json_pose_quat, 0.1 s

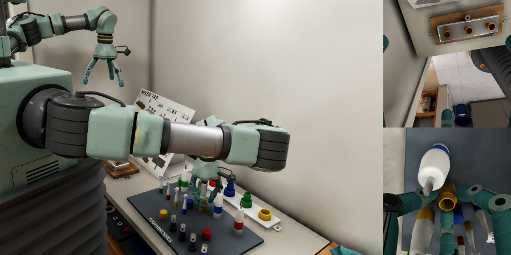R 456 -279 54, 0 0 -100, -79 61 0, 27, tips 0 -22 147, 18 10 147, -18 11 147. L 576 271 338, 0 0 -100, 0 -100 0, 142, tips 0 82 147, 71 -41 147, -71 -41 147. Base. Camera -285 -644 593, 81 47 -34, 52 -85 7
{"right": {"position": [0.456, -0.279, 0.054], "rotation": [0.000, -0.440, 0.898, 0.000], "gripper": 0.027, "thumb": [0.000, -0.022, 0.147], "index": [0.018, 0.010, 0.147], "middle": [-0.018, 0.011, 0.147]}, "left": {"position": [0.576, 0.271, 0.338], "rotation": [0.000, 1.000, 0.000, -0.001], "gripper": 0.142, "thumb": [0.000, 0.082, 0.147], "index": [0.071, -0.041, 0.147], "middle": [-0.071, -0.041, 0.147]}, "base": [0.000, 0.000, 0.000]}

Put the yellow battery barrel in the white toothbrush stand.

{"right": {"position": [0.456, -0.279, 0.046], "rotation": [0.001, -0.440, 0.898, 0.000], "gripper": 0.007, "thumb": [0.000, -0.017, 0.144], "index": [0.011, 0.007, 0.144], "middle": [-0.012, 0.007, 0.144]}, "left": {"rotation": [0.001, 1.000, 0.000, -0.001]}}
